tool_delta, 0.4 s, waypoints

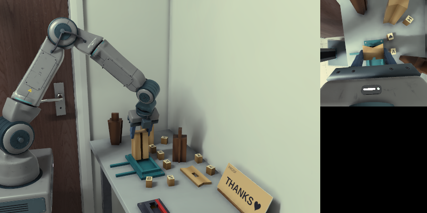R -73 580 1340, -16 91 39, 92 0 38, 56. Camera 703, 0 33 95, 100 -1 0

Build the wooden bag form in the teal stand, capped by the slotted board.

R497499510500500500487
